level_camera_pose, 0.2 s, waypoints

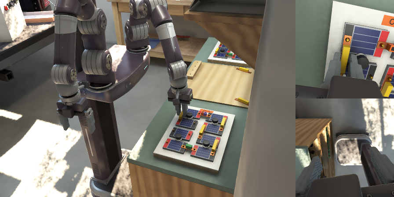R -296 624 771, 1 100 1, -97 0 24, 94. L 101 726 963, 9 99 8, 91 -5 -42, 18. Base. Camera 782, -4 56 83, 100 7 0
R426656443501600501403500524094 L525682491509599508591495458018 B500500500

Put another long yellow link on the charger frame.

R426656443500600501403500524094 L525682491509599508591495458026
